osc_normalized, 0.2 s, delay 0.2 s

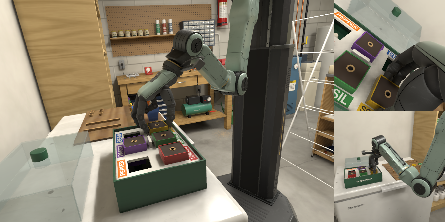R 586 -28 88, 0 0 -100, 89 -45 0, 54, tips 20 19 149, 31 92 150, 8 92 150, -14 51 69. Base. Camera 915 393 297, -63 -71 -30, -73 68 -8

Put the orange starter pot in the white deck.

[-0.003, -0.006, 0.095, 0.000, 0.000, 0.000, -0.12, 0.000, -0.006, 0.000, 0.000, 0.020, 0.000, 0.000, 0.014, 0.000, 0.000, -0.004, 0.034, 0.000, 0.000, 0.000]
